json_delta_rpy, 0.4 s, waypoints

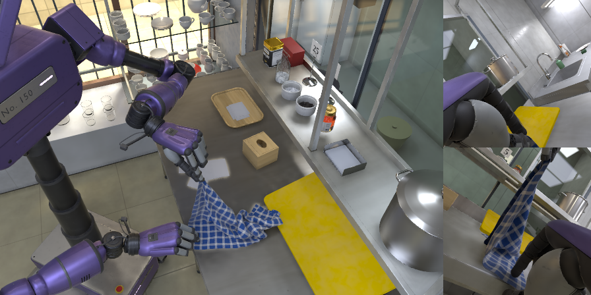R 695 38 7, 50 41 -77, 67 38 64, 14, tips 27 53 217, 29 110 219, 10 76 127, -17 71 113, -37 69 102. L 699 147 342, 53 -7 -84, -84 8 -54, 0, tips 27 -65 219, 29 -88 219, 11 -79 109, -18 -75 97, -39 -73 89. Camera 1171 -641 1476, -29 62 -73, 91 42 -1

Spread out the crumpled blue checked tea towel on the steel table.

{"right": {"position": {"x": -2.5, "y": -4.7, "z": 3.6}, "grip": 0.10, "thumb": {"thumb_x": -0.8, "thumb_y": -2.9, "thumb_z": 0.9}, "index": {"index_x": 0.9, "index_y": -2.8, "index_z": 1.0}, "middle": {"middle_x": -0.9, "middle_y": -0.1, "middle_z": 2.4}, "ring": {"ring_x": 0.0, "ring_y": -0.3, "ring_z": 3.5}, "little": {"little_x": 0.1, "little_y": 0.0, "little_z": 2.1}}, "left": {"position": {"x": -0.1, "y": 0.1, "z": 0.0}, "thumb": {"thumb_x": 0.0, "thumb_y": -17.6, "thumb_z": -5.3}, "index": {"index_x": 1.5, "index_y": 10.9, "index_z": -3.9}, "middle": {"middle_x": 0.0, "middle_y": 0.0, "middle_z": -0.1}, "ring": {"ring_x": -0.3, "ring_y": -0.6, "ring_z": -0.5}, "little": {"little_x": 1.4, "little_y": 0.1, "little_z": 0.6}}}
